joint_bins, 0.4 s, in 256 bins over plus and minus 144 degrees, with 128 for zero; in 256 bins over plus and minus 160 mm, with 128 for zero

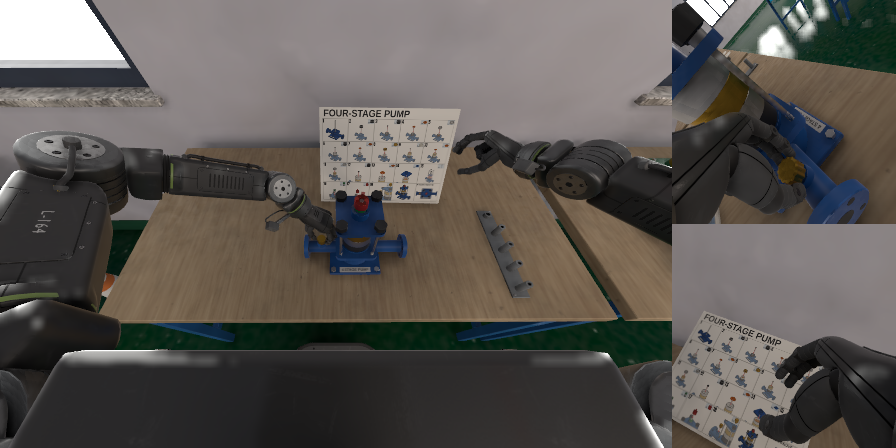R joints 80 87 -89 120 67 -20 51, 517 -282 1092, 30 50 -81, 94 0 34, 38, tips 13 14 104, 20 65 105, 5 64 105, -8 34 55, -17 33 50. L joints 88 32 -120 98 120 -34 -61, 430 42 886, 0 1 -100, 22 98 1, 26, tips 13 -21 104, 21 -59 105, 6 -59 106, -8 -36 47, -18 -35 43. Torso joints 784. Base. Head 0 57. Camera 123 0 1440, 54 0 -84, 0 -100 0

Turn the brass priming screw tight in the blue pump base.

128 128 128 128 128 128 128 121 128 128 128 128 128 128 128 128 128 128 128 128 128 128 128 138 120 112 133 118 147 156 100 128 129 128 127 127 128 128 128 128 128 129 131 128 128 130 128 128 128 128 128 128
